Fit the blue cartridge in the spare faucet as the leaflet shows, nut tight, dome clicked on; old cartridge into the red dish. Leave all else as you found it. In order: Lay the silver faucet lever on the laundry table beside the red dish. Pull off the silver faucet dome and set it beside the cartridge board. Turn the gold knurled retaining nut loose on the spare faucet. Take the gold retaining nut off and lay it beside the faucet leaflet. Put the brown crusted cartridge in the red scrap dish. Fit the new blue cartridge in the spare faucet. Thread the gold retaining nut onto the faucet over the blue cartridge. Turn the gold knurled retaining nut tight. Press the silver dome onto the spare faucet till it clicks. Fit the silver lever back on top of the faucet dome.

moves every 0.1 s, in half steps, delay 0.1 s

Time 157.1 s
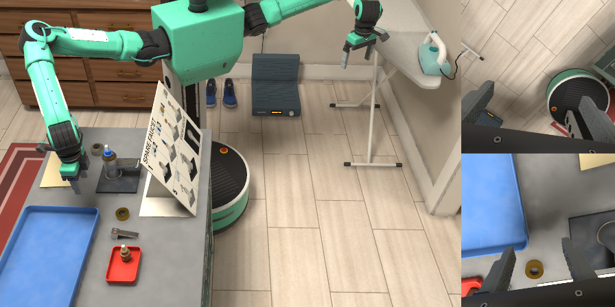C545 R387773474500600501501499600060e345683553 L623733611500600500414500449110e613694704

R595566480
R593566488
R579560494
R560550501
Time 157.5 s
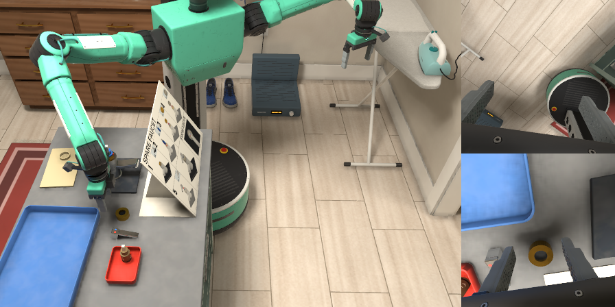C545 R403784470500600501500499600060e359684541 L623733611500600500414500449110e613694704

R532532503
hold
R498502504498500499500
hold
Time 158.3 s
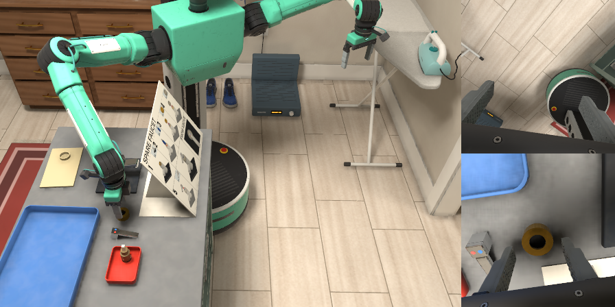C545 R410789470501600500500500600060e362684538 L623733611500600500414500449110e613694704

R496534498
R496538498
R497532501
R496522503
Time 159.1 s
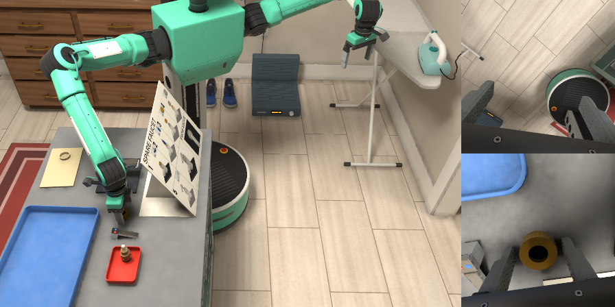C545 R410797470501600500500500600060e365688535 L623733611500600500414500449110e613694704

R496502500498500499460
R495502502498500499460
R495500502500500500460
R495500502500500500490
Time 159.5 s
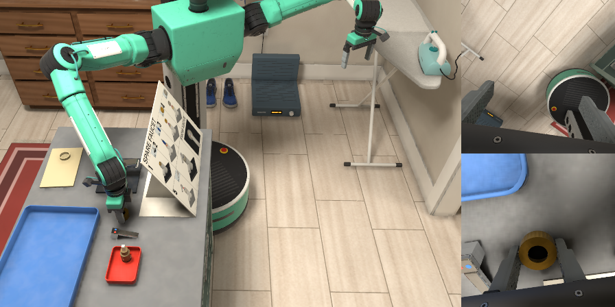C545 R410798470501600500500500600043e364688535 L623733611500600500414500449110e613694704

R497500501500500500490
R497500501500500500490
hold
hold
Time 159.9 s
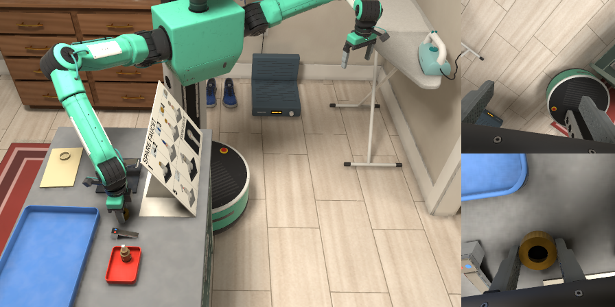C545 R410798470501600500499500600043e365688535 L623733611500600500414500449110e613694704

R495500502
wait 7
R496490500
R493478501500498500500
R484456501500480500500
R470436503500462500500
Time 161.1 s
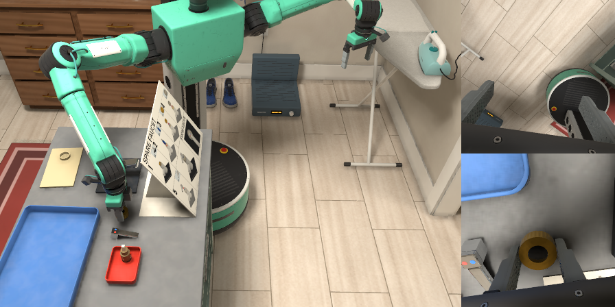C545 R409793470501600500494500600043e362686537 L623733611500600500414500449110e613694704

R446424505500450500500
R427426508500444500500
R413432513500442500500
R407436516500442500500
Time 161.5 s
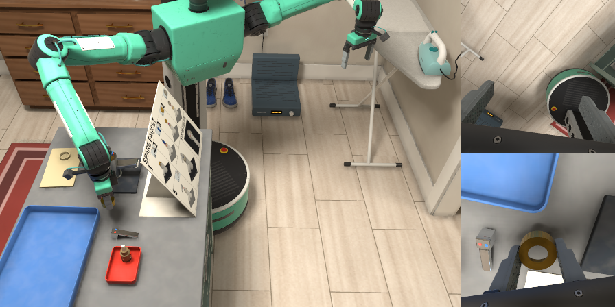C545 R397777472501600500456501590043e348688548 L622733611500600500414500449110e613694704

R404438526499442502500
R408442537501442503500
R423448551501446503500e466498546
R438454557501450503500e478476545
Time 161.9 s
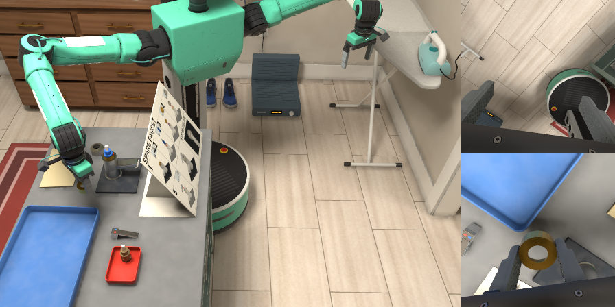C545 R380766478501600500423501564043e333695561 L622733611500600500414500449110e613694704

R456456565499448502500e485466544
R479458579501442503500e486466547
R502462590501438503500
R524470595501436503500
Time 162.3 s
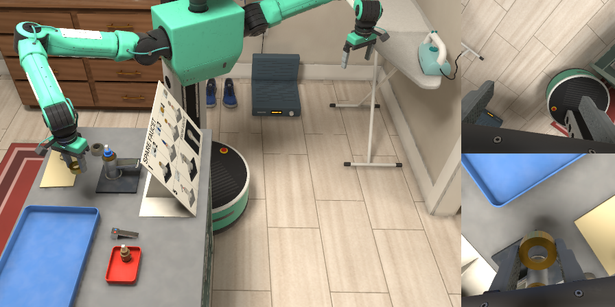C545 R378756495500600499402501522043e328688575 L623733611500600500414500449110e613694704

R544480591502436501500
R558490585502436501500
R561498575502438501500
R549508558500444500500
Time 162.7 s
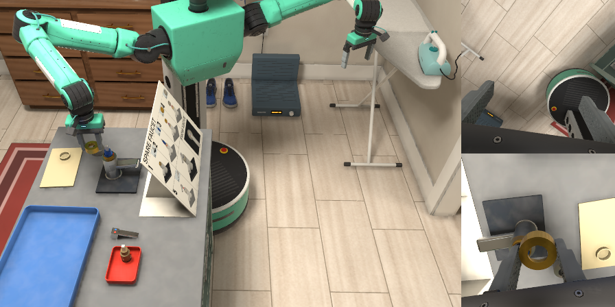C545 R389754510500600499402500481043e326685583 L623733611500600500414500449110e613694704

R534512539500456500500
R514510521500476500500
hold
R494502504501498498500
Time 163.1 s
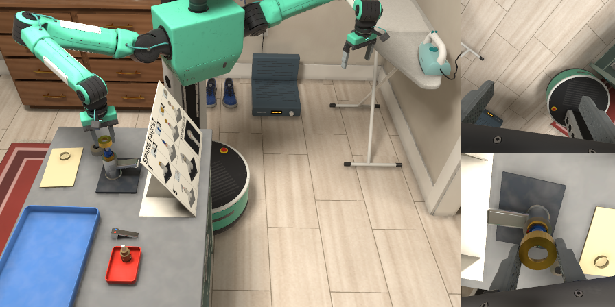C545 R394755515500600499407500462043e325686583 L623733611500600500414500449110e613694704

hold
hold
hold
hold
R496506503
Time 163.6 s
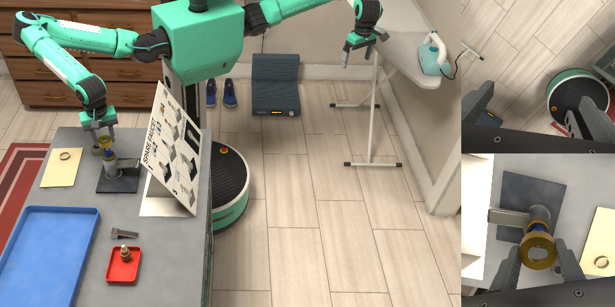C545 R394755515501600500408500462043e325686583 L623733611500600500414500449110e613694704

hold
hold
hold
R494510504
R495518506
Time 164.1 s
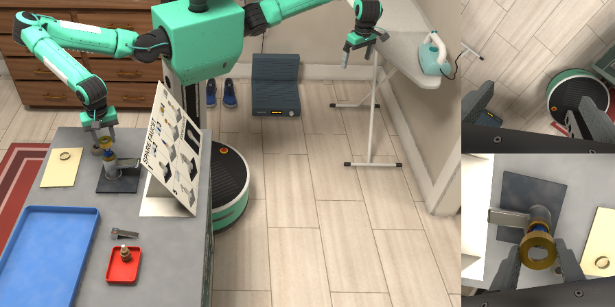C545 R395756515501600500408500462043e325687583 L623733611500600500414500449110e613694704

R495526506
R494528504
R495532502
R495532502
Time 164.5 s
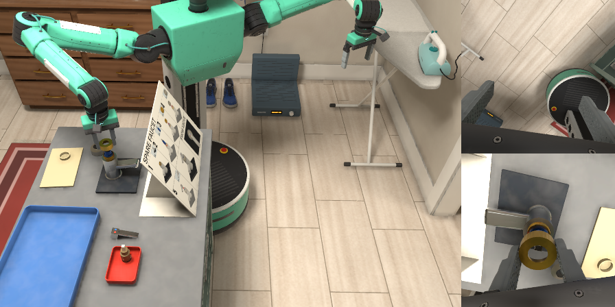C545 R395760515501600500408500462043e325687582 L623733611500600500414500449110e613694704

R495530502
R495526502
R496522503
R496518503
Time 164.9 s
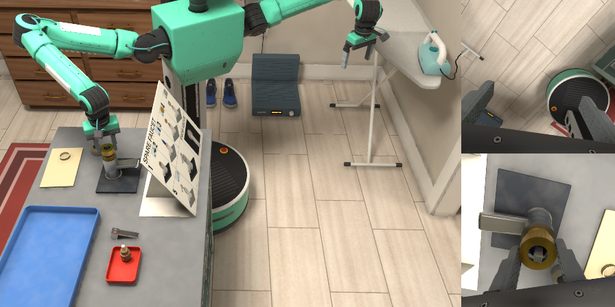C545 R394766515500600500408500462043e325688580 L623733611500600500414500449110e613694704

R496516503
R495514502
R495514502
R495516502
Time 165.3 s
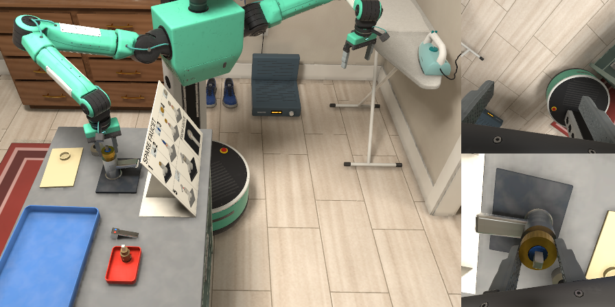C545 R395768515500600499408500462043e326689579 L623733611500600500414500449110e613694704

R494518504
R496512503
R497506501
hold
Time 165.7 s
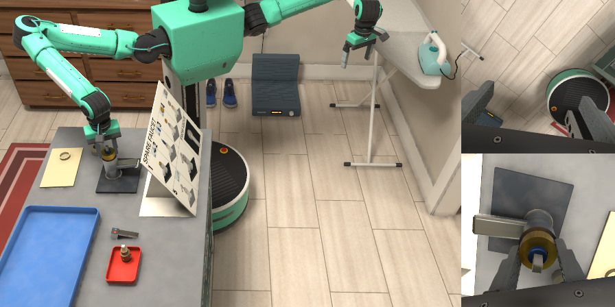C545 R394770516500600500408500462043e325689579 L622733611500600500414500449110e613694703

hold
hold
R497506501500544500500
R497506501500588500500e512510468
R497506501500608500500
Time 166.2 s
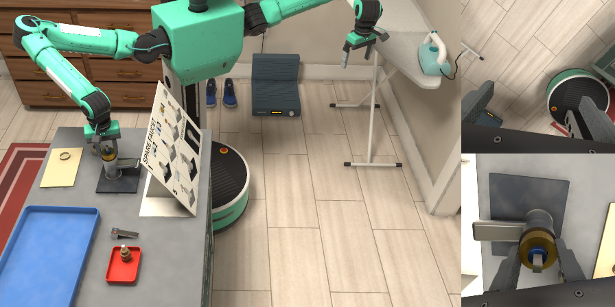C545 R394770516500600500400500491043e326688579 L622733611500600500414500449110e613694704

R497506501500610500500
R497506501500610500500
R497506501500610500500
R497504501500610500500e515494470
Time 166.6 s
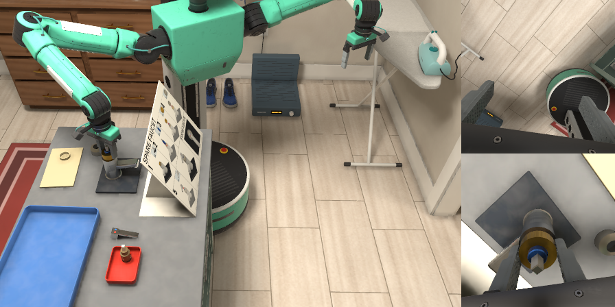C545 R395770516500600500424500565043e328684579 L623733611500600500414500449110e613694703

R497504501500612500500
R496504500500612500500
R496504500500610500500
R496504500500610500500e525482472
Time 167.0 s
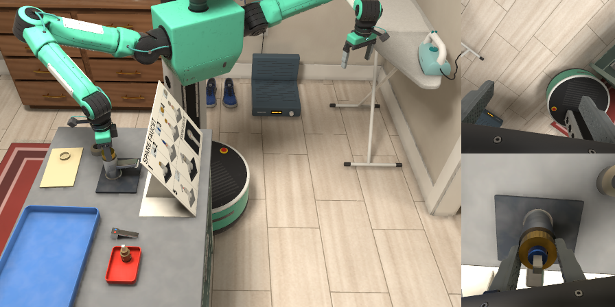C545 R395770515500600500495500600043e330679578 L623733611500600500414500449110e613694704

R496504500498610499500
R496504500500610500500
R496504500500610500500
R497504501498610499500e538462472
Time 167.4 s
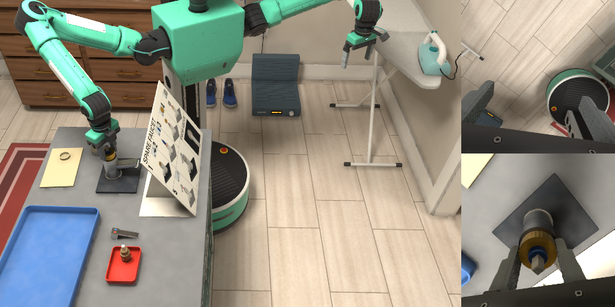C545 R395770515500600500568500573043e334673578 L622733611500600500414500449110e613694704

R497504501498610499500
R496504503500610500500
R496504503500610500500
R496504503500610500500
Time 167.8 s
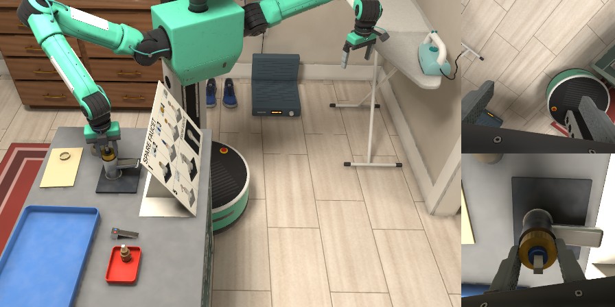C545 R394770515500600500600500501043e341664577 L622733611500600500414500449110e613694704

R496504503500610500500e566448470
R498504504500610500500
R498504504500610500500e547470472
R498504504501610498500e522494478
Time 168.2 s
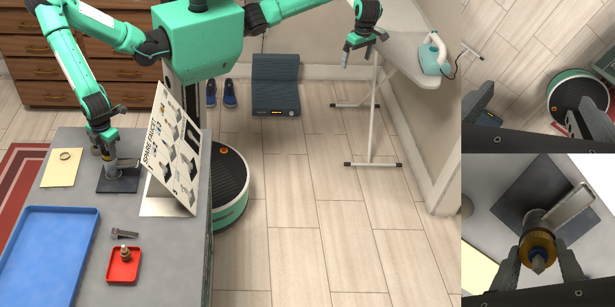C545 R394770515500600499570500429043e350656576 L623733611500600500414500449110e613694704

R498504504501602498500e505508480
R498504504501566498500e504510479
hold
hold
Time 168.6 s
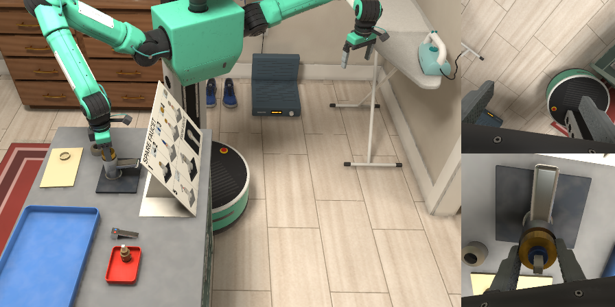C545 R394770515500600500528500404043e348657576 L622733611500600500414500449110e613694704

hold
R496502503500500500500
hold
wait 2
R496502503500500500500
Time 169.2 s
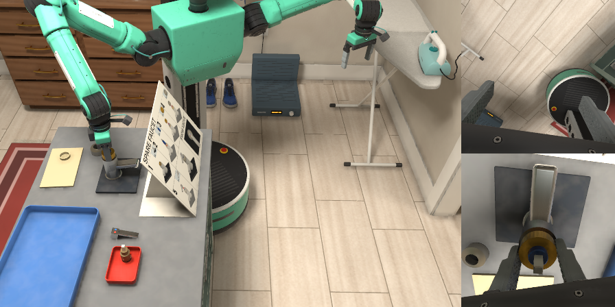C545 R394770515500600500528500404043e348657577 L623733611500600500414500449110e613694704

hold
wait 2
R496502503500498500510
hold
hold
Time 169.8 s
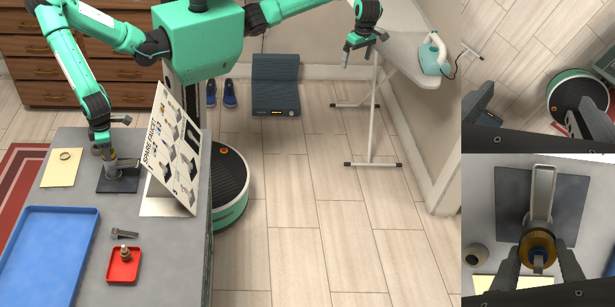C545 R394770515500600500528500404053e348657577 L623733611500600500414500449110e613694704

hold
R496502500500490500500
R496502500501450498500
R497502501501410498500
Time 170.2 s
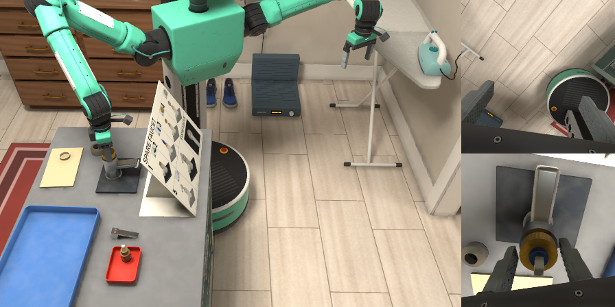C545 R395770515500600500542500409053e346659577 L623733611500600500414500449110e613694704

R496502500500392500500
R495500502498390499500
R495500502500390500500
R495502502500390500500
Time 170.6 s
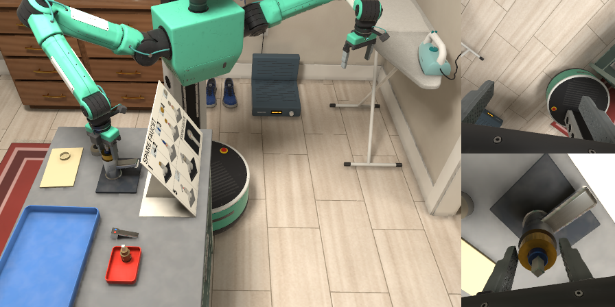C545 R395770515500600500594500466053e337669578 L622733611500600500414500449110e613694704

R496502500500390500500
R493502501500390500500
R493502501500390500500
R495502502500390500500
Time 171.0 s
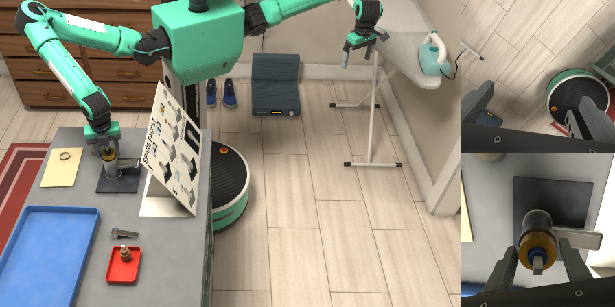C545 R395770515500600500590500544053e332677578 L623733611500600500414500449110e613694704

R495502502500390500500e493536474
R496502503500390500500
R494502504500390500500
R495502502500390500500
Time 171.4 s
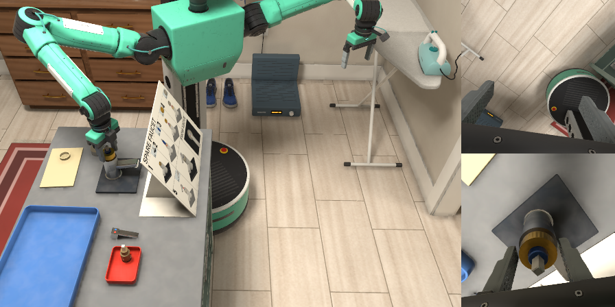C545 R395770515500600500531500595053e329682579 L623733611500600500414500449110e613694704

R495502502500390500500
R496504503500390500500
R496504503500390500500
R494502504502390501500
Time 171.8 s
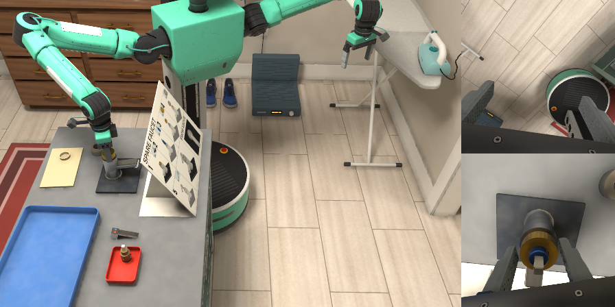C545 R395770515500600499453501588053e327687579 L623733611500600500414500449110e613694704

R494502504502390501500
R496504503500390500500
R496504503500388500500
R495502502500388500500
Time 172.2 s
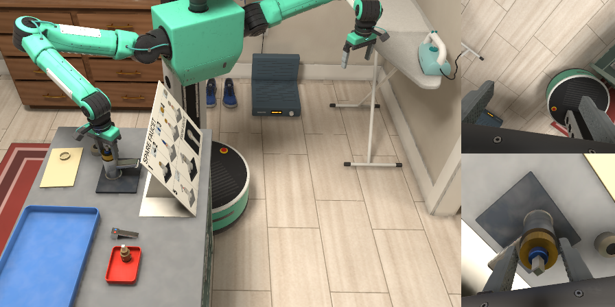C545 R395770515500600500404500528053e325690579 L623733611500600500414500449110e613694704

R495502502500390500500
R495502502500400500500
R496504504502438501500
hold
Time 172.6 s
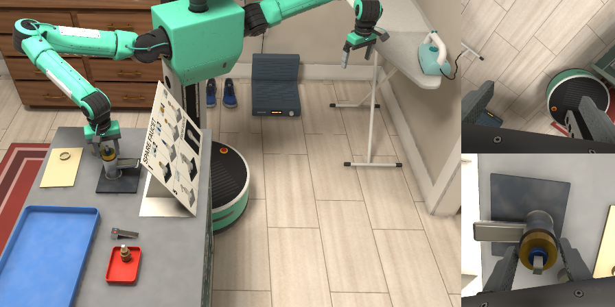C545 R395770515500600500407500463053e324692579 L623733611500600500414500449110e613694704

R496504503500496500500
R495502502500500500460
R495502502500500500460
R495504502500500500460
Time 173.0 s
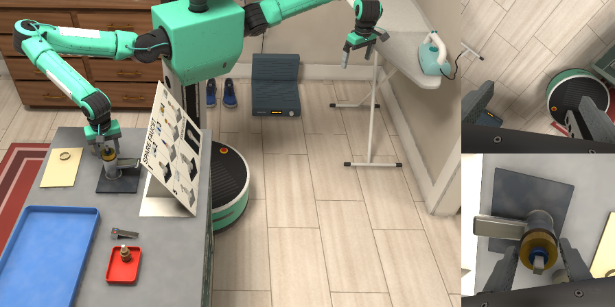C545 R394770515500600500408500462043e324692579 L623733611500600500414500449110e613694704

R496504503500500500490
R496504503500510500490
R496504503500548500490
R496504503500586500500
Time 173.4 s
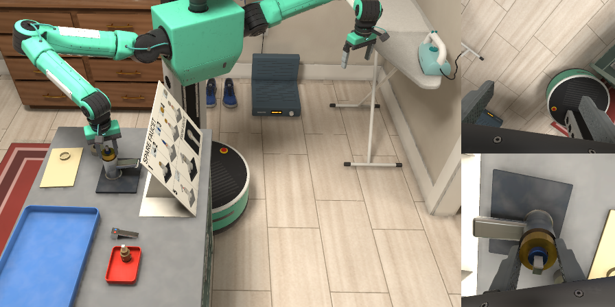C545 R394770515500600500403500476043e325692579 L622733611500600500414500449110e613694704

R496504503500606500500
R496504503500608500500e511508470
R496504503500608500500
R496504503500610500500
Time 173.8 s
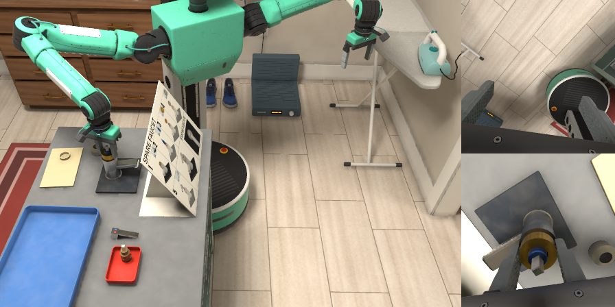C545 R394770515500600500414500551043e326689579 L623733611500600500414500449110e613694704

R496504503500610500500
R496504503500610500500
R496504503500608500500
R496504503500608500500
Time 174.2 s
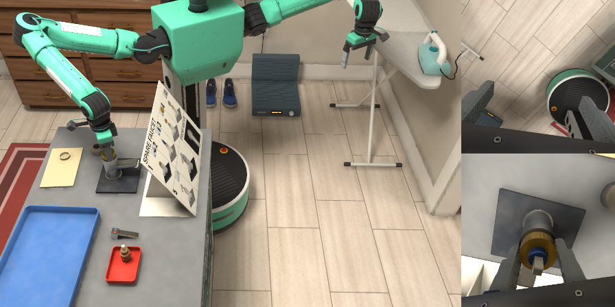C545 R394770515500600500477500597043e327685579 L622733611500600500414500449110e613694704

R496504503500610500500
R496504503500610500500
R497504501500610500500
R497504501500610500500
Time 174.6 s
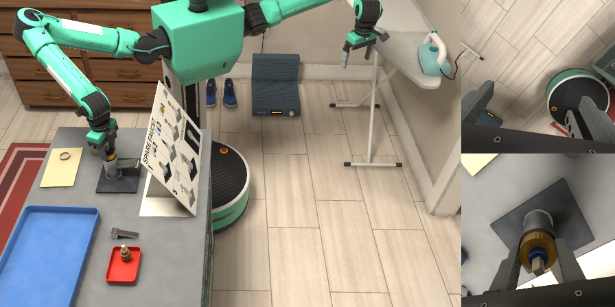C545 R394770515501600500554500584043e329681579 L622733611500600500414500449110e613694704

R497504501500610500500
R497504501500608500500e528476471
R497504501500608500500
R497504501500610500500
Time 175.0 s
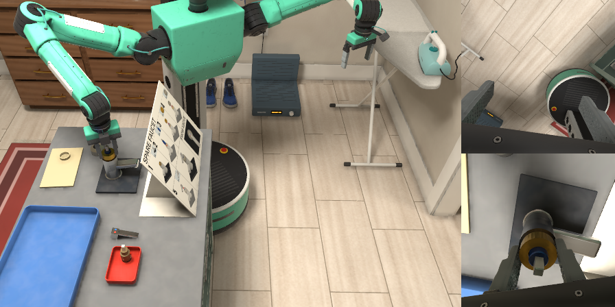C545 R394770515501600500598499520043e333675578 L623733611500600500414500449110e613694704

R497504501500610500500
R497504501500610500500
R497504501500610500500
R497504501500610500500
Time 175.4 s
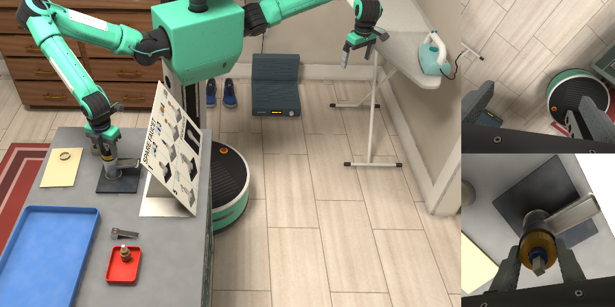C545 R394770515501600500582499443043e338667578 L622733611500600500414500449110e613694704

R497504501500610500500
R499504502500600500500
R499504502500560500500
R499504502500522500500
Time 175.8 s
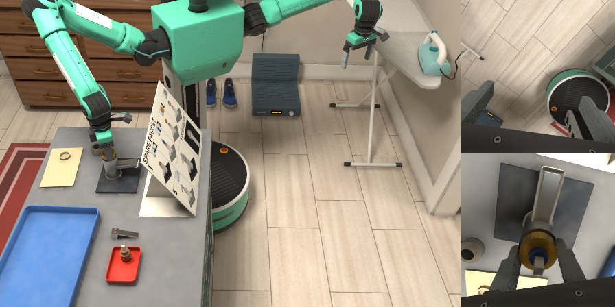C545 R394770515500600499530499405043e345660577 L622733611500600500414500449110e613694703

hold
hold
R496502503500500500500
hold
hold
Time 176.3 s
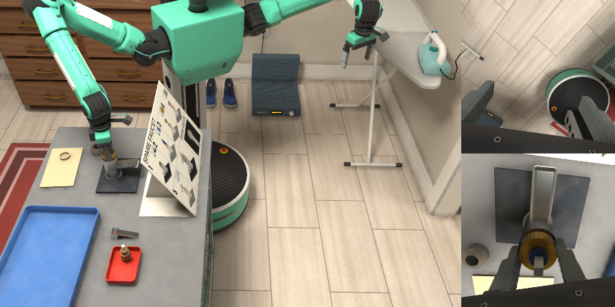C545 R394770515500600499527499404043e346659577 L623733611500600500414500449110e613694704

hold
R496502503500500500500
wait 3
R496502503500498500510
hold
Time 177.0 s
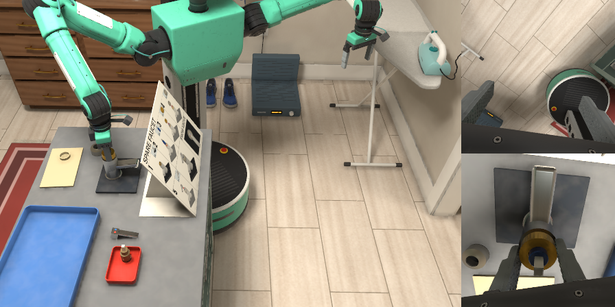C545 R394770515500600499527499404044e346659577 L623733611500600500414500449110e613694704

hold
R496502500501466498500
R496504500501422498500
R494502499500396500500
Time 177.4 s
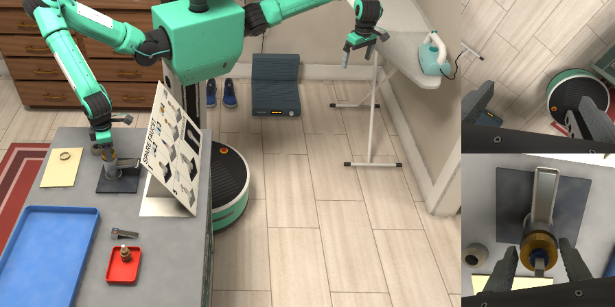C545 R395770515501600500543500410053e342663577 L623733611500600500414500449110e613694704

R493502501500390500500
R495500502500390500500
R495502502500390500500
R495502502500390500500
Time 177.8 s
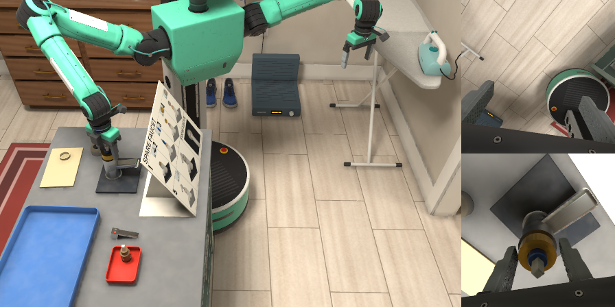C545 R395770515501600500595499468053e335672578 L623733611500600500414500449110e613694704

R493502501500390500500
R493502501498390499500
R495502502498390499500
R495502502500390500500
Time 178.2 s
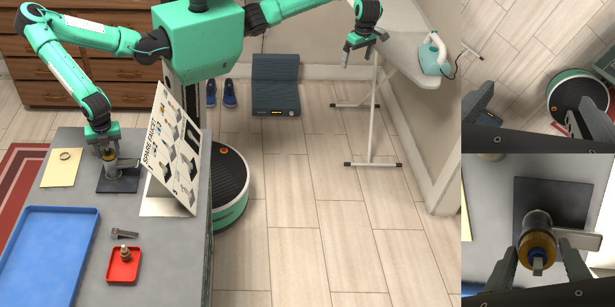C545 R395770515501600500589499546053e330679579 L623733611500600500414500449110e613694704

R495502502500390500500e496536471
R495502502500390500500
R496502503500390500500
R496502503500390500500
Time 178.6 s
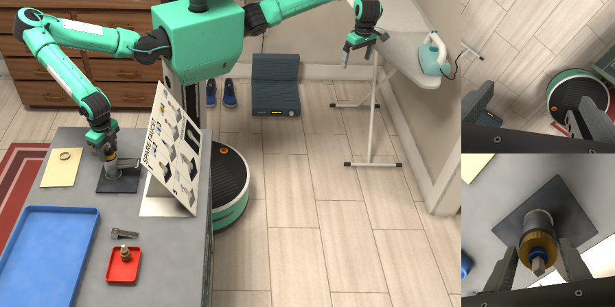C545 R395770515501600500529500596053e328684579 L623733611500600500414500449110e613694704

R494504504500390500500
R494504504500388500500
R495504502500388500500
R496502503500390500500
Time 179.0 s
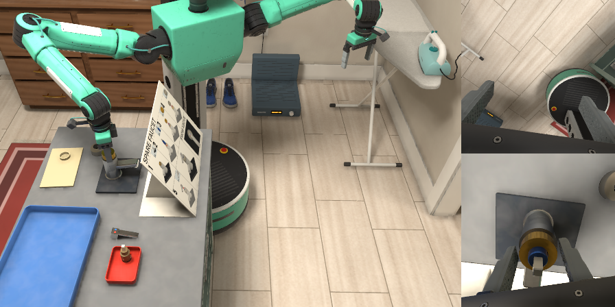C545 R395770515501600500451500587053e326688579 L623733611500600500414500449110e613694704

R495502502500390500500
R495502502499390502500
R495504502499390502500
R496504503502390501500
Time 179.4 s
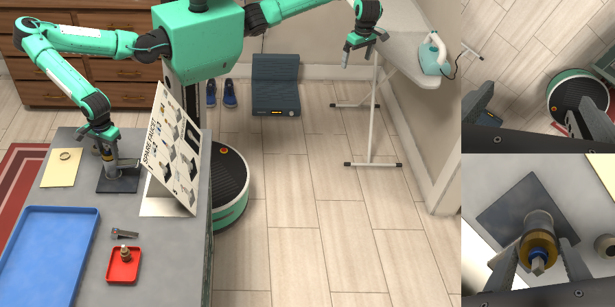C545 R395770515500600499403500526053e325691579 L623733611500600500414500449110e613694704

R496504503502390501500
R495504502500420500500
R494502504500464500500
R496502504
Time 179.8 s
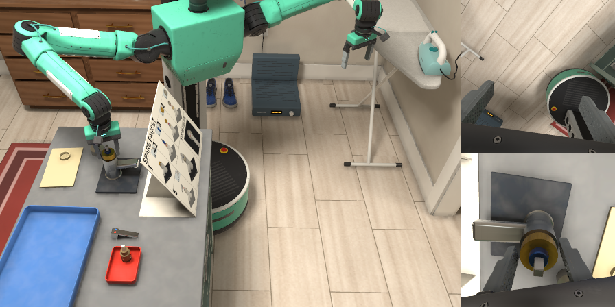C545 R395770515500600500407500462053e324693579 L623733611500600500414500449110e613694704

R496504503500500500460
R495504502500500500460
R496504503501500498460
R496504503500500500490
